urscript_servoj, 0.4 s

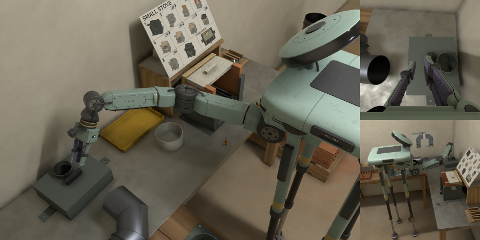R joints -14 93 -75 47 -79 75 -34, 757 548 195, -5 56 -83, 100 8 0, 21. Torso joints 614. Base. Camera -138 927 1266, 48 -52 -71, -76 -65 -4
servoj([-0.2481, 1.6296, -1.3094, 0.8234, -1.3806, 1.3063, -0.5908])
rq_move(211)
set_torso([0.614])
set_base([0.000, 0.000, 0.0000])

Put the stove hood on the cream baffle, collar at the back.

servoj([-0.2447, 1.6301, -1.3095, 0.8315, -1.3815, 1.3046, -0.5863])
set_base([0.039, 0.017, 0.0001])
